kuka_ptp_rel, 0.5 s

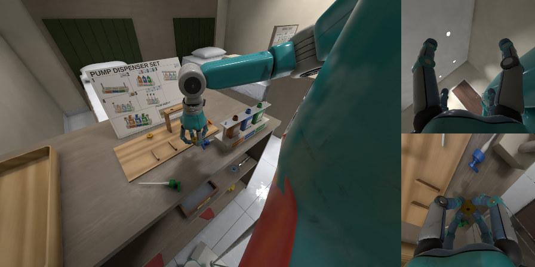R joints 22 52 -46 105 51 -82 -108, 360 -325 875, 0 -1 -100, -90 43 -1, 21, tips 0 -17 122, 17 0 121, 0 17 122, -17 0 121. L joints 43 -7 2 118 -39 73 -116, 229 105 1492, -71 -41 57, -59 79 -17, 126, tips 0 73 123, 73 0 123, 0 -73 123, -73 0 123. Torso joints 610. Base. Head -52 41. Camera 128 -66 1211, 46 -59 -66, -78 -62 0

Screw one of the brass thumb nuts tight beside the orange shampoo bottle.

R: PTP_REL {A1 -2.88, A2 18.64, A3 7.68, A4 13.43, A5 13.66, A6 0.23, A7 -21.73}
R: GRIP(5.8)
L: PTP_REL {A1 0.12, A2 0.00, A3 -0.02, A4 0.04, A5 -0.06, A6 -0.13, A7 0.06}
